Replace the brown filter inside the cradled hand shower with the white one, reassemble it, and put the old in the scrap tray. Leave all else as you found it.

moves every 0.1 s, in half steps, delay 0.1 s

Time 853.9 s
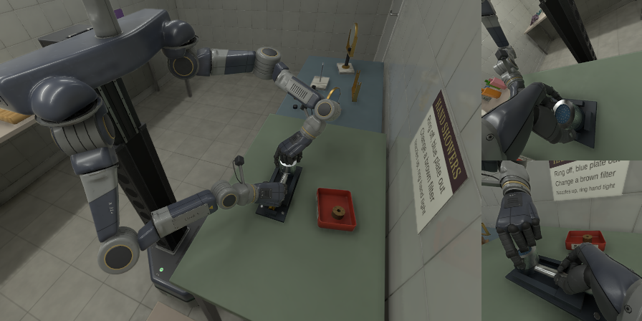C544 R524670388533569564594482472000t517538623i517558625m507544568r490541560l479540555e415643323 L535662412501600500594499535046t516495625i515412625m507456566r490458558l478459553e519594475

L498498500500396500500m500500506e460510597
L498500500500396500500m499500505r500500502l501502504e456500593
L498500502500396500500
L498498500498402498500m500500502r500500502l501501503e464476565
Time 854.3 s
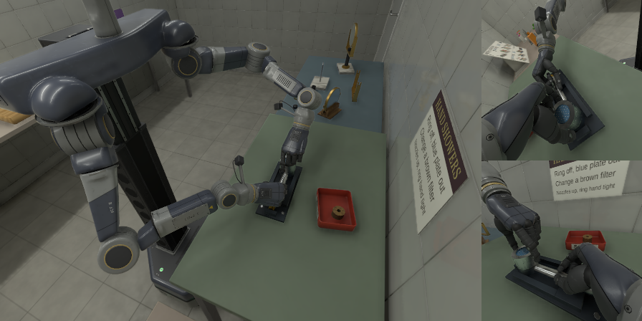C544 R524670388533569564594482472000t517538623i517558625m507544568r490541560l479540555e415643323 L535662412500600501542500591047t516496625i515411625m506456573r490459562l478461557e511596495

L498498498498420498500r500500502e481452540
L500498500500434500500r500500502
L500500500500440500500r500500502e504430504
L498500498500444500500
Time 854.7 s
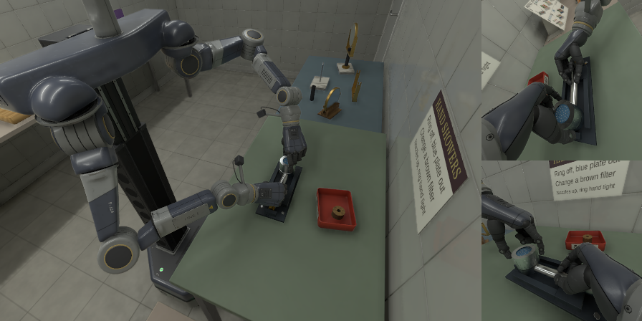C544 R524670388533569564594482472000t517538623i517558625m507544568r490541560l479540555e415643323 L535662412500600501484499599047t516496625i515411625m506456574r490459565l479461559e506587505

L496498498500448500500e508462490
L496498498498452500500
L500498500498452500500
L500500500500442500500
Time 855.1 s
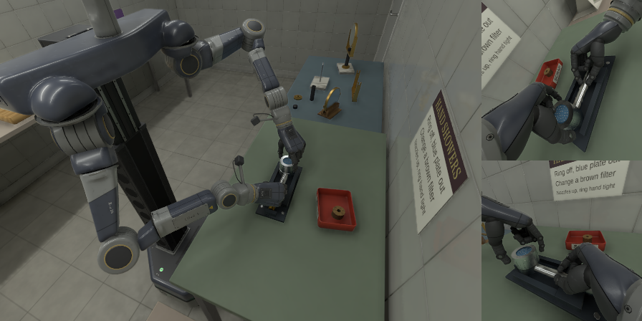C544 R524670388533569564594482472000t517538623i517558625m507544568r490541560l479540555e415643323 L534662412500600500449500586047t516496625i515411625m506456574r490459566l479461559e507578505

L500500500500426500500
L502498500500412498500
Rt499504499i500493498r500500501 L502496500500402498500e521578441
L502498500502398500500
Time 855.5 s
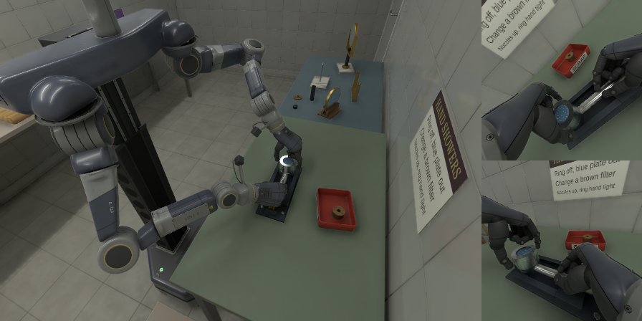C544 R524670388533569564594482472000t517538623i517558625m507544568r490541560l479540555e415643323 L535662412500600499410500544047t516496625i515411625m506456574r490459566l479461559e506595503

L500500500502396500500e532558403
L498500500502398500500t499496500i500505500
L496500502502414500500t499489500e516542414
Rt499503499 L496502502502436500500i500505500
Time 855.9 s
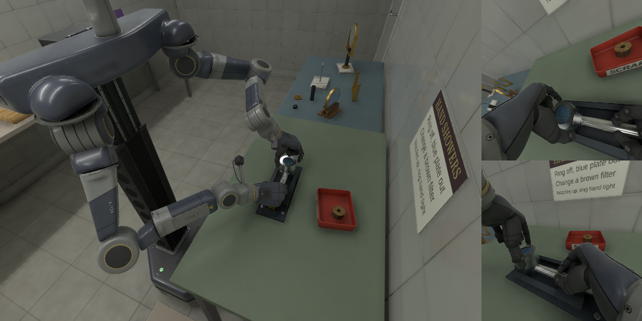C544 R524670389533569564594482472000t517538623i516558625m507544568r490541561l479541555e415643323 L535662412500600499405500470044t515494625i515414625m506456574r490459566l479461559e511608485

Rr500500499 L496500502502466500500t500497500i500505500
Lt501504500i500505500
Rm500500499 Lt502497500i501505500m500500499
Lt502486499i501512499m500500497r500500497l500499498
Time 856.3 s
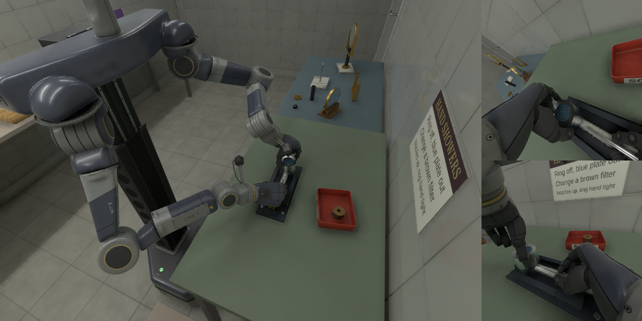C544 R524670389533569564594482472000t517538623i516558625m507544568r490541560l479540555e415643323 L535662412500600500413500450039t514491625i515418625m506456574r490459566l479461559e512612477

L498500498500506500500t502477497i502521497l501500497
L498500498500528500500t503468493i503532492m500500497r500500497l501499497
L500500500500558500500t502468493i503533492m500500497r500500497l501499498e497470552
L500500500500584500500t503465491i504536490m500500497l501500498
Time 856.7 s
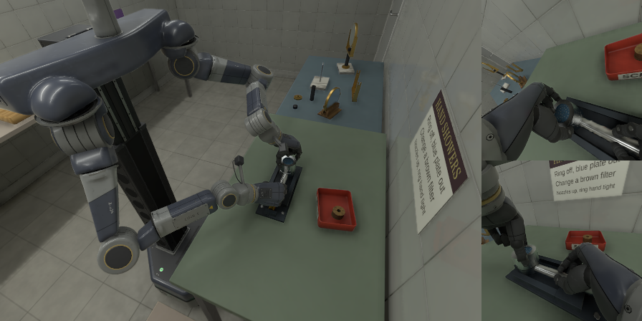C544 R524670388533569564594482472000t517538623i516558625m507544568r490541560l479540555e415643323 L535662412500600500407500464034t515487624i515419625m506456571r490459562l479460556e512612479

L500498500500602500500m500500497r500500497l500500498e478446597
L498500500500610500500m500500497l500500498
L498500498498608500500t502465491m500500497r500499497l500500498e470428583
L498500498498596500500
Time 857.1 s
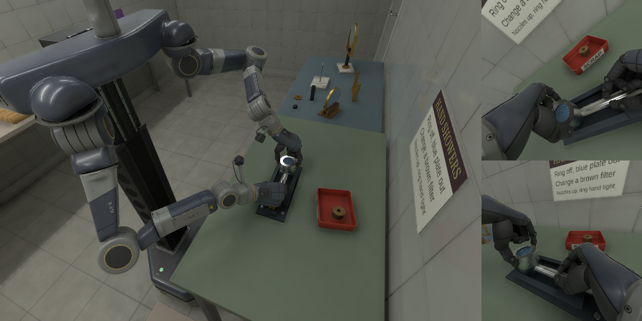C544 R524670388533569564594482472000t517538623i516559625m507544568r490541560l479540555e415643323 L535662412500600501408500539034t515487624i515420625m506456567r490459559l479460554e508601498

L496500498498584502500m500500497r500499498l500499498
L496500498498574502500
Re500500500 L498500498498562500500e514418486
L498500498500552498500m500499499r500499499l500499499
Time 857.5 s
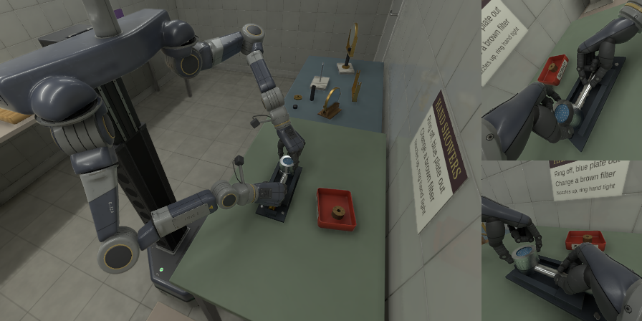C544 R524670388533569564594482472000t517538623i516558625m507544568r490541560l479540555e415643323 L535662412499600500446499584034t515487624i515420625m507456564r490458557l478459552e506583505

L500500498500546498500
L500500498500546500500e494550510
L498500498500554502500
L496498498500566502500
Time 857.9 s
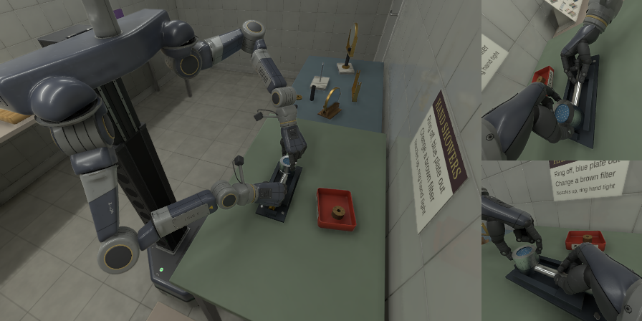C544 R524670388533569564594482472000t517538623i516558625m507544568r490541560l479540555e415643323 L535662412500600501479499598035t516487624i515420625m507455563r490458556l478458551e507579505

Rt498503499l500500499 L496498498498572500500e508560480
L496500498498578500500
L496500498500582500500e531530443
L496498498500578500500
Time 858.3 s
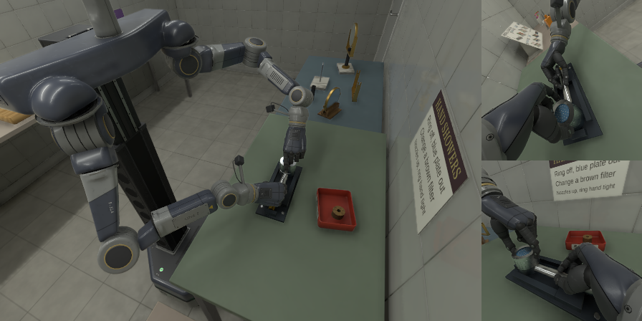C544 R524670388533569564594482472000t517538623i516558625m507544568r490541560l479540554e415643323 L535662412500600500534500594035t516487624i515420625m507455563r490458556l478458551e508593501

L496498498500570500500e531506439
L496498498500562500500
L496498498502556500500t500465491
L496498498502550500500e521494447
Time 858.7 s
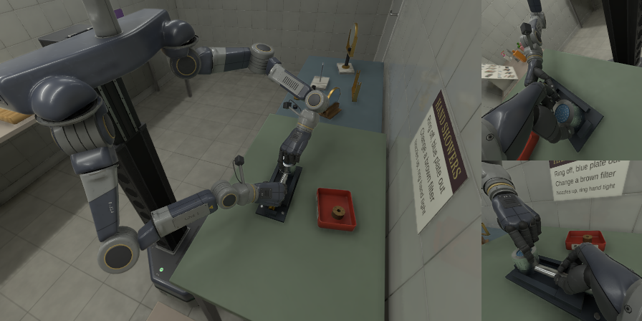C544 R524670388533569564594482472000t517538623i516558625m507544568r490541560l479540554e415643323 L535662412500600499575501566035t516488624i515420625m507455563r490458556l478458551e514595489

L496498498500548500500
L496498500500546500500
L496500498500544500500e513492454
L496498498502544498500
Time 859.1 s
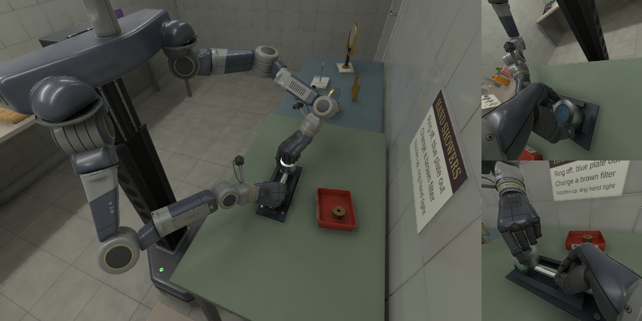C544 R524670388533569564594482472000t517538623i516558625m507544568r490541560l479540554e415643323 L535662412499600499593501537035t516488624i515420625m507455563r490458556l478458551e518594479

L496498500502544498500
L496500500502544500500
L496498500502544500500t495464491
L496498500500544500500e505490460
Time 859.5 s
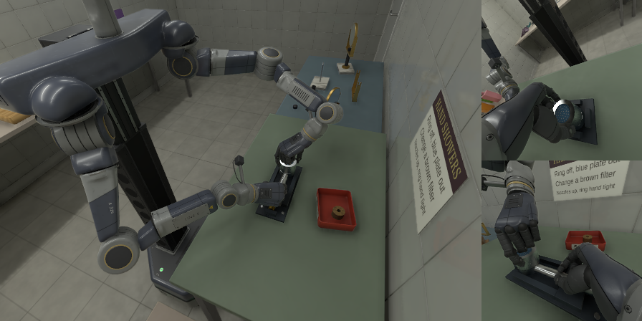C544 R524670388533569564594482472000t517538623i516558625m507544568r490541560l479540554e415643323 L535662412500600500600500507035t519488624i514421625m507455563r490458556l478458551e520593471

L496498502500542500500
L496498502502530500500t490464491
L496500500502516500500t487465490i506535490
Lt484465490
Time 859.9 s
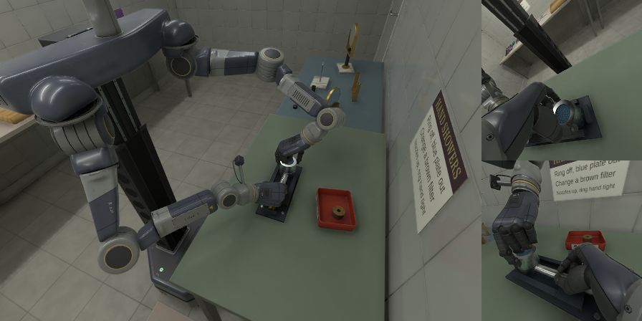C544 R524670388533569564594482472000t517538623i516558625m507544568r490541560l479540554e415643323 L535662412500600500599500484034t525487624i513421625m507455563r490458556l478458551e520591465

R498498500500500500500 L498498500500500500500
hold
Lt483465490
Ri501494498
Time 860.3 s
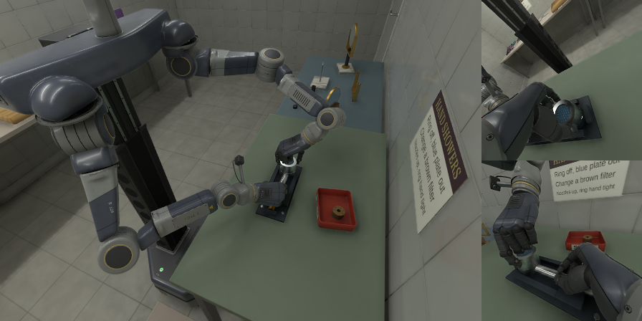C544 R524669388533569564594482472000t516538623i516557625m507544567r490541560l479540554e415643323 L535662412500600500599500486034t523487624i513421625m507455563r490458556l478458551e520592465

Lt482465490i506536490
R498502502
R496506502t500504499 L496498500500510500500
R496510504 L496498500500514500500
R496510504
Lt493474495i506527494
R496510504 Lt495493500i502508500
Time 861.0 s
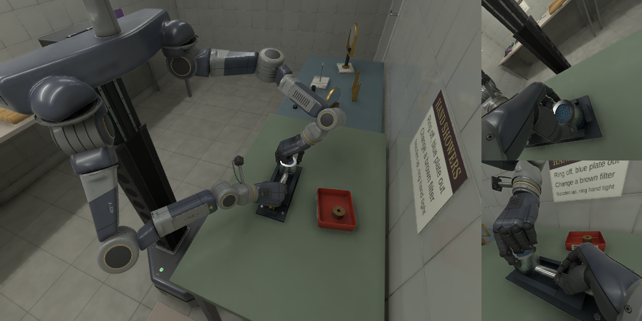C544 R524669388533569565594481472000t516538623i516557625m507544567r490541560l479540554e414643323 L535662412500600500599500483034t522487624i513420625m507455563r490458556l478458551e520592464

Lt500501500i500499500
Lt499502500i500497500
Ri500495498r500501499 Lt499502500i500496500
R496504504t499499500i500499499m499500501r500500501l500500501 Lt498504500i500496500m500500501
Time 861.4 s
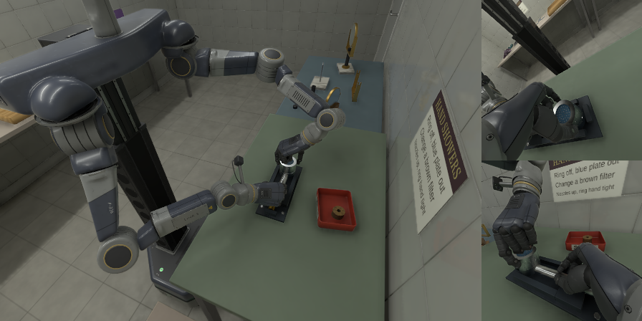C544 R524669389534569564594481471000t516538623i516557625m507544567r490541560l479540554e414644323 L534662412499600500598501481038t524490625i513419625m507455563r490458556l478458551e521592464

R496500502t499491501i499507500m499500502r500500503l500499504 L500498500t495512499i501489500m500501505r500501504l500500503
R498492502t499486501i499511500r499500504 L500488500t493514499i501487500m500502507l501502505
R498480500t499487501i499512501m500500502r499501503l500500503 L498474502t494509500m500501507r500503504l500501503
R494464496i499507500m500500502r500500502l500500502 L496454504500496500500i501496500m500500506r500501505l501502505
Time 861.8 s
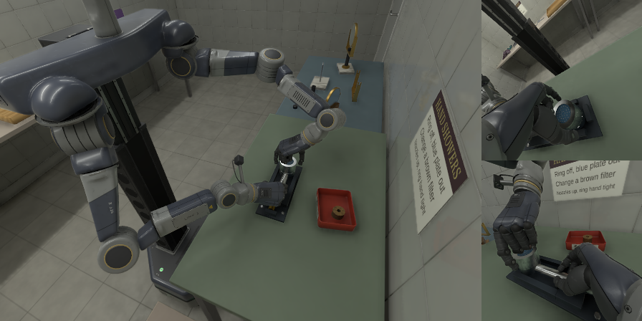C544 R524669389533569564594482472007t515531624i516563625m506544569r490541563l478540557e415643323 L535661412499600500598501480053t519500624i514407625m507456567r490458559l478459554e521591463

R490454490t500496500i500503500m500500502 L496436510500490500500r500501505e502468520
R482446480t500490500i500509500m500500502r500499501 L497426528500474500500t499499500m500500503r500499503e497460550
R471442471t500485500i500514500m500500502r500499501 L497424546500458500500r500500502l500500502
R459444461m500500502 L495430560500444500500
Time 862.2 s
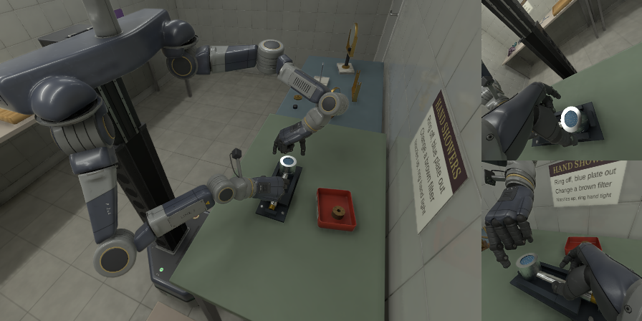C544 R522660386533569564594482472021t515522624i515572625m506543572r490541565l478539559e414641319 L534648415500600500600500490059t516504624i515403625m506457573r490460565l479461558e521585470

R453450455t500493500m500500502r500499501e465460445 L496442564500440500500e470478601
R457456457r500500501 L495460552500452500500e472482575
R463464463 L497476532500470500500e479490547
R473474473 L498488512500486502500
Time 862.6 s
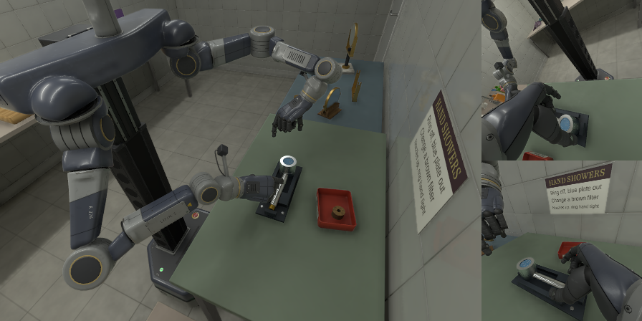C544 R513648377533569564594481471039t515509625i515584625m506543574r490540566l478539559e406633309 L534636427500600500595500530058t515503624i515403625m506457574r490460566l479461560e515579491

R484484482 L498496502
R492492492 L498500500500500500500
hold
hold
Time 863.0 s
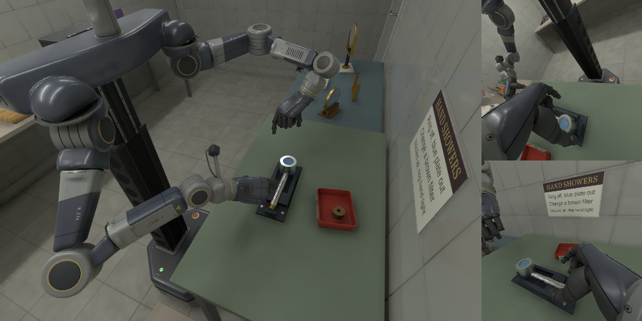C544 R509644373533569564594482472040t515509625i515584625m506543574r490540566l478540559e402628305 L534634429499600500593501536058t515503624i515403625m506457574r490460566l479461560e513579494

R498500500
hold
hold
hold
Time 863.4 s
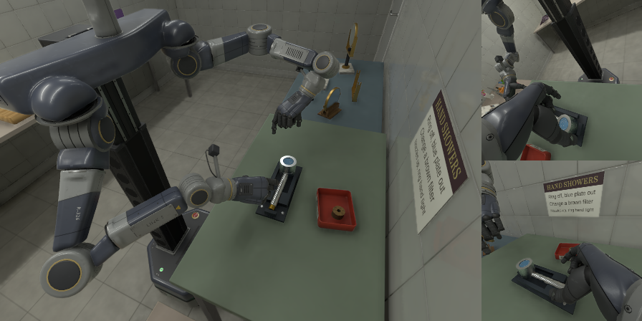C544 R509645373533569564594482472040t515509625i515584625m506543574r490540566l478540559e402628305 L534635429500600499593501536058t515503624i515403625m506457574r490460566l479461560e513579494

hold
hold
hold
hold
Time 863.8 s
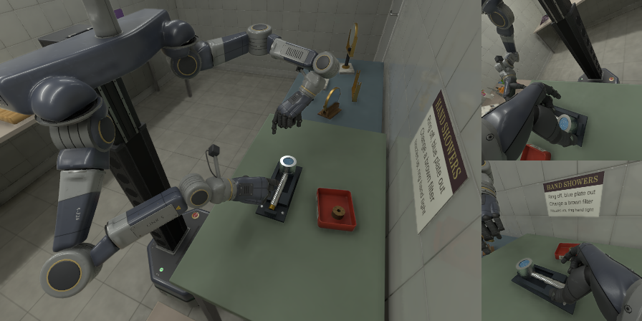C544 R509645373533569564594482472040t515509625i515584625m506543574r490540566l478540559e402628305 L534635429500600499593501536058t515503624i515403625m506457574r490460566l479461560e513579494

done
